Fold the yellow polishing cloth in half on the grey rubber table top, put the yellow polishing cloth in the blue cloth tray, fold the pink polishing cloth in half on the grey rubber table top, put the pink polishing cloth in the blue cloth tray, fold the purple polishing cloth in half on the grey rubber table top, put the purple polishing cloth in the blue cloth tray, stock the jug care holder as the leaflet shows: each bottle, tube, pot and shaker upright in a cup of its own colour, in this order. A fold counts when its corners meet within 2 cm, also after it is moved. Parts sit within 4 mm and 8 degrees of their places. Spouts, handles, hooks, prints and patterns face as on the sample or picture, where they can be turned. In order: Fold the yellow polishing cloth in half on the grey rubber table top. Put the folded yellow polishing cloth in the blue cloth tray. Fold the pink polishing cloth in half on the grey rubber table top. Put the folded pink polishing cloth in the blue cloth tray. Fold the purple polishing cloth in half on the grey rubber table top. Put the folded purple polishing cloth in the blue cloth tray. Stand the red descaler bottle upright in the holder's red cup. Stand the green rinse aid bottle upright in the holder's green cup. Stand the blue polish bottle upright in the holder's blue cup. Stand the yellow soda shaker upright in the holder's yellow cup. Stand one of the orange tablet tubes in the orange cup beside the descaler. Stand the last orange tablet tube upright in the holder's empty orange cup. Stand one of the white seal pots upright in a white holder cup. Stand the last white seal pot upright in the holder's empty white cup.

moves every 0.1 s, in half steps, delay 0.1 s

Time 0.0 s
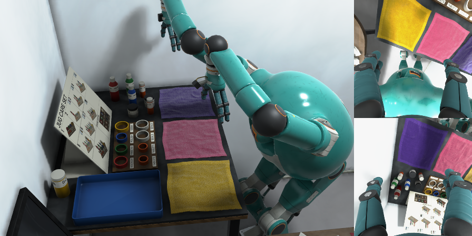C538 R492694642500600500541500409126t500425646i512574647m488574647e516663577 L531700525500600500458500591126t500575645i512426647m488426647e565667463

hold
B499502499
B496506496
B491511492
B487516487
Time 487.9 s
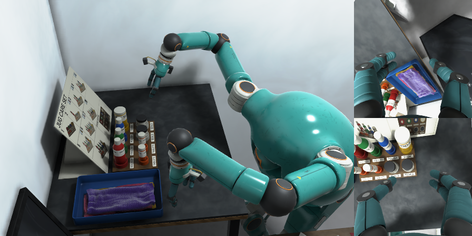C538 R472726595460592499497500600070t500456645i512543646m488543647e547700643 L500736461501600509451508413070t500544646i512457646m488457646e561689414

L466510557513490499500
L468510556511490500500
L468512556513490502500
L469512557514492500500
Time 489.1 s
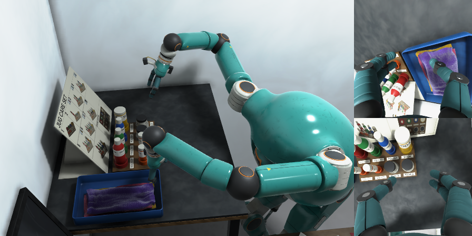C538 R472726595460592499497500600070t500456645i512543646m488543647e547700643 L481747496499594535469533411070t500544646i512457646m488457646e545700435

L481532538510494499500
L487522527508496500500
L491516517506496500500
L494508508
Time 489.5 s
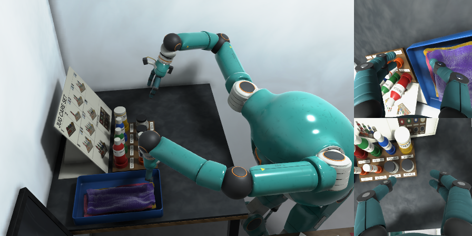C538 R472726595460592499497500600070t500456645i512543646m488543647e547700643 L477753503499591542473540412070t500544646i512457646m488457646e542705441

hold
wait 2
L500502500
L500508500
L499512501
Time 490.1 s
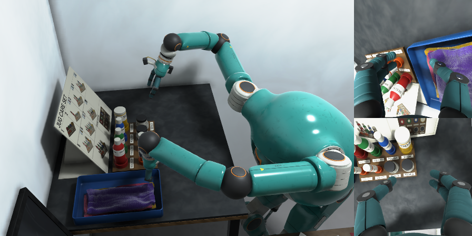C538 R472726595460592499497500600070t500456645i512543646m488543647e547700643 L476754504498591542473540412070t500544646i512457646m488457646e541706441

L499512501
L500512503
L501512501
L500512500
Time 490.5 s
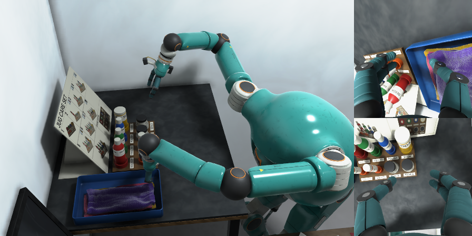C538 R472726595460592499497500600070t500456645i512543646m488543647e547700643 L476756505498591542473540412070t500544646i512457646m488457646e541708441

L497510500
L497510503
L499512504
L499512504
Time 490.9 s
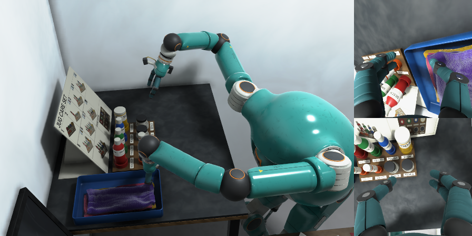C538 R472726595460592499497500600070t500456645i512543646m488543647e547700643 L476759505499591542473540412070t500544646i512457646m488457646e541709442

L499510504
L500508506
L498508507
L498508507
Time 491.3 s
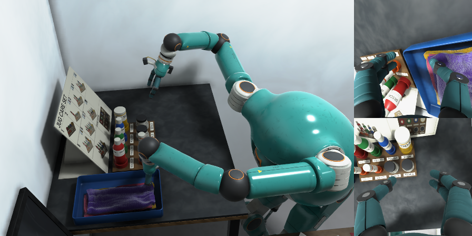C538 R472726595460592499497500600070t500456645i512543646m488543647e547700643 L476761506498591542473540412070t500544646i512457646m488457646e541710442

L500506506
L499504504
L499502504
hold
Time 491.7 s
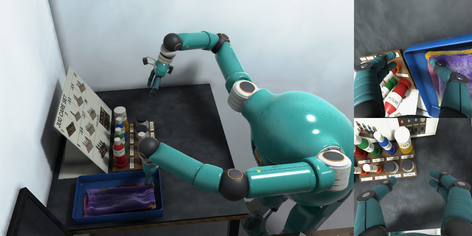C538 R472726595460592499497500600070t500456645i512543646m488543647e547700643 L475762507498591542473540412070t500544646i512457646m488457646e540711444

hold
L500500503
L499502504
L499502504
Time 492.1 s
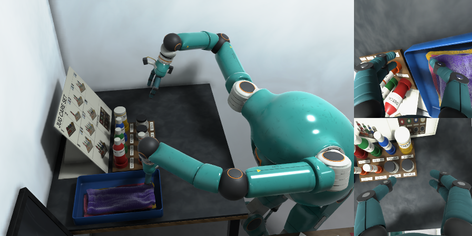C538 R472726595460592499497500600070t500456645i512543646m488543647e547700643 L475763508499591542473540412070t500544646i512457646m488457646e540711444

L499502504
L499502504
L499500504
L500496503
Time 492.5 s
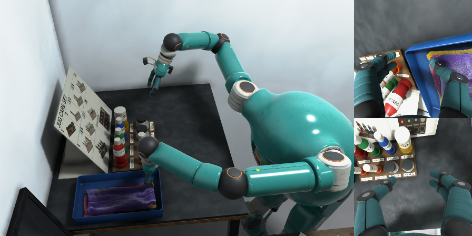C538 R472726595460592499497500600070t500456645i512543646m488543647e547700643 L475763509498591542474540412070t500544646i512457646m488457646e540711445

L500492503
L500488500
L501484499
L502478493
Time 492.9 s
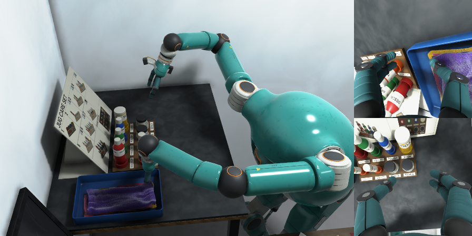C538 R472726595460592499497500600070t500456645i512543646m488543647e547700643 L475760509499591542473540412070t500544646i512457646m488457646e540710446

L502474490
L503474486
L505476485
L503480486
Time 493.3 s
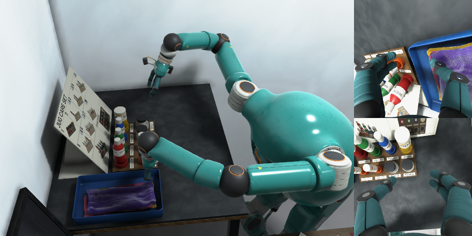C538 R472726595460592499497500600070t500456645i512543646m488543647e547700643 L476755506498591542473540412070t500544646i512457646m488457646e540708444

L504486490
L503494494
hold
hold
